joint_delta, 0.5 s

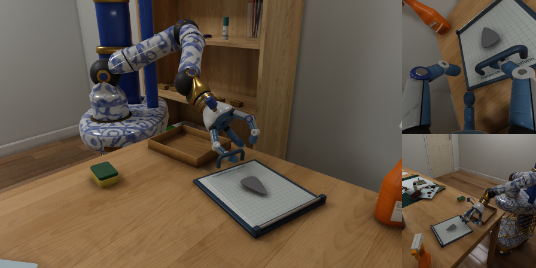R joints -96 63 -74 110 -43 -42 -109, 529 453 54, 65 57 -51, -16 -55 -82, 43, tips 0 -24 136, 38 24 147, -16 10 109. Torso joints 340. Camera 1153 320 362, -92 3 -39, 4 100 -1

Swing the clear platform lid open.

R513567442538611323289501t500500500i502495500m500500500
